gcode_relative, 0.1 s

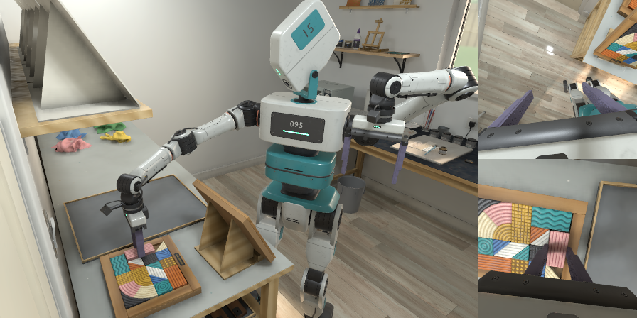R 609 -398 52, 0 0 -100, -55 -84 0, 46. L 340 281 382, 0 0 -100, 0 -100 0, 128. Base. Camera 1264 307 804, -82 -40 -41, -44 90 1

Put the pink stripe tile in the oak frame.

T1 G91 G1 X0.6 Y-0.9 Z-1.1 A0.0 B0.0 C0.0 S56.0
